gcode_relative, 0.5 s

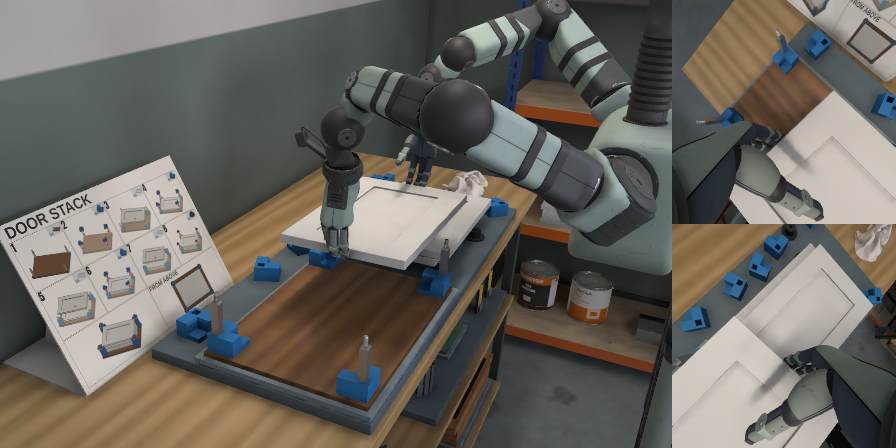R 494 -87 230, 11 73 -68, -6 -67 -74, 81, tips 12 -10 103, 18 89 104, 3 91 105, -10 90 102. L 494 219 229, 9 -72 -68, 6 -68 73, 81, tips 13 10 103, 18 -88 104, 3 -91 105, -11 -90 102. Base. Camera 29 1211 716, 40 -82 -41, -89 -45 3

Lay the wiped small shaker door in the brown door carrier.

T1 G91 G1 X4.4 Y114.2 Z-2.5 A0.1 B-0.6 C0.1 S72.3
T1 M100 (index) -0.1 1.1 -0.3
T1 M100 (middle) 0.0 -1.2 0.1
T2 G91 G1 X5.5 Y112.5 Z-2.4 A0.1 B-0.6 C-0.3 S72.8
T2 M100 (index) 0.1 -1.0 0.1
T2 M100 (middle) 0.2 1.1 0.1
